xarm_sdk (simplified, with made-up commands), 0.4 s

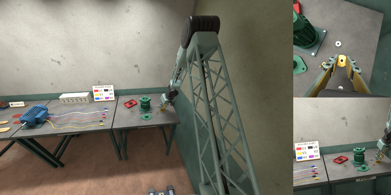R 892 -77 52, 39 8 -92, 21 -98 0, 32. Camera 68 200 803, 81 -9 -58, -11 -99 0
arm.set_servo_cartesian([892.4, -77.1, 52.5, 179.8, -23.7, 12.5])
arm.set_gripper_position(154)

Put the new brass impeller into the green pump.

arm.set_servo_cartesian([893.1, -77.1, 40.7, 179.7, -23.9, 12.5])
